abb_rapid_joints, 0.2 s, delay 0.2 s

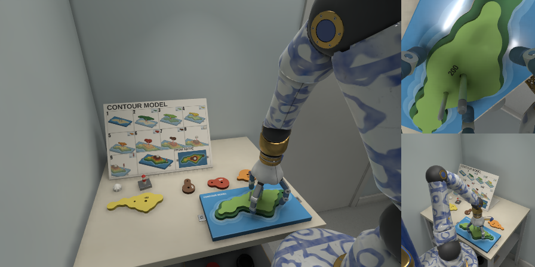R joints -60 28 -54 135 41 35 148, 371 70 46, 0 0 -100, -99 -11 0, 105, tips 0 -61 146, 52 30 146, -52 30 147. Torso joints 519. Base. Camera -49 376 529, 86 -21 -46, -23 -97 1
MoveAbsJ [-60.3,27.8,-53.9,134.9,41.2,35.0,147.6], vmax, fine, tool0;
g_MoveTo 104.7;
Set_thumb [0.0,-60.6,146.3];
Set_index [52.4,30.2,146.1];
Set_middle [-52.0,30.0,146.6];
Set_torso [518.6];
Set_base [0.0,0.0,0.0];

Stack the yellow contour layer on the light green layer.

MoveAbsJ [-76.9,18.7,-68.5,133.5,30.9,39.7,158.4], vmax, fine, tool0;
g_MoveTo 92.4;
Set_thumb [0.0,-53.6,146.3];
Set_index [44.3,25.2,146.1];
Set_middle [-45.0,26.0,146.6];
